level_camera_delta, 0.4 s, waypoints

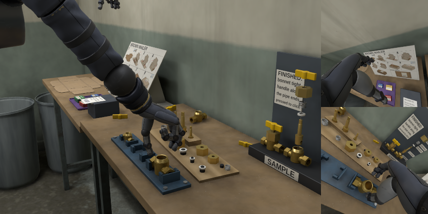R -6 363 813, 2 100 -1, 89 -1 45, 50, tips 15 15 124, 23 79 126, 6 80 126, -10 40 66, -22 40 59. L -216 21 1492, 0 100 0, -48 0 -88, 96, tips 15 12 123, 21 -106 124, 4 -106 125, -13 -107 122, -28 -104 102. Base. Camera 448, -1 30 95, 100 3 0

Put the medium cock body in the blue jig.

R500413500500500500499t500500500i500500500m500500500r500500499l500500500
